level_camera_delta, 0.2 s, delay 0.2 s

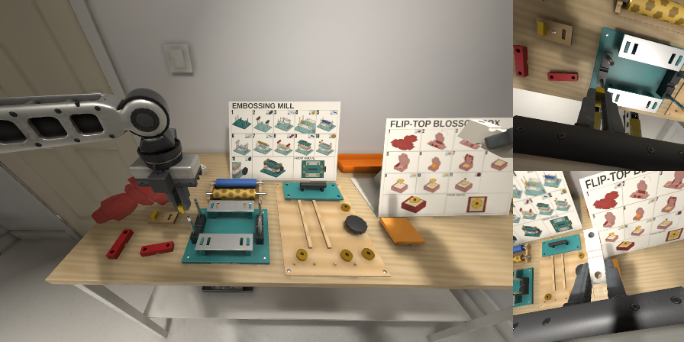R 394 125 242, 0 78 63, 100 0 0, 20. L -171 297 267, -1 100 1, 100 1 -1, 11. Base. Head 0 37. Camera 441, 0 61 80, 100 0 0

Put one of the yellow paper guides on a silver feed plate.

R500500500500500500480 L551528463500500499489 B500500500 E499500
